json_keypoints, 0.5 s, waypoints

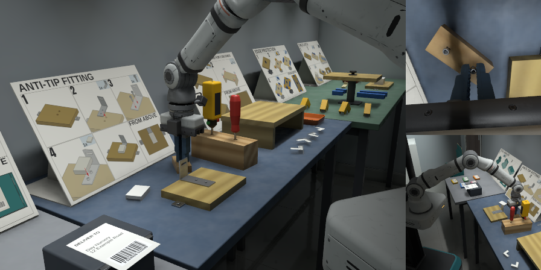R 686 244 836, 0 1 -100, -79 -61 -1, 9. Base. Camera -232 525 1179, 90 -33 -28, -35 -94 -1
{"arm": {"points": [685.9, 243.8, 956.0, 697.6, 253.1, 836.1, 674.9, 235.7, 836.0]}, "base": [0.0, 0.0, 0.000]}

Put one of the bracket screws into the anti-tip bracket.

{"arm": {"points": [684.2, 242.9, 980.4, 692.5, 249.6, 860.5, 676.7, 237.5, 860.4]}, "base": [-0.3, 0.0, 0.000]}
